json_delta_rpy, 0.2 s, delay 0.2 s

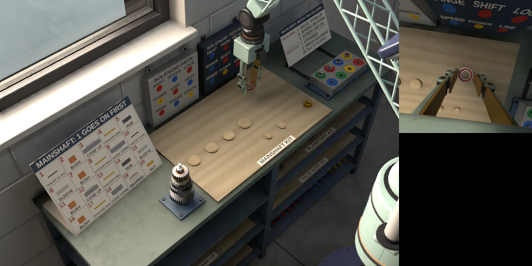R 800 -71 99, 1 -1 -100, -1 -100 1, 51. Camera -238 1136 1531, 50 -45 -74, -68 -73 -2

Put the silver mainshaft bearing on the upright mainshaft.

{"arm": {"position": {"x": -15.5, "y": 42.6, "z": 14.0}, "grip": 0.23}}
